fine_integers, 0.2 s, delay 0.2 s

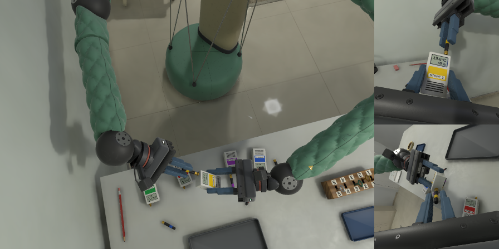R 763 486 207, -39 71 -59, 85 2 -53, 16. L 735 559 163, 65 -74 -17, -75 -61 -24, 44. Camera 845 560 923, -25 -21 -95, -65 76 0
76317,48613,20708,-17241,-13801,-1963,1594,73507,55915,16319,18306,-11167,17324,4425

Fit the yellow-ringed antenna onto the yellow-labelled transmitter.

76298,48609,20778,-10568,-20234,-6418,1594,73492,55922,16326,18305,-11160,17325,3430
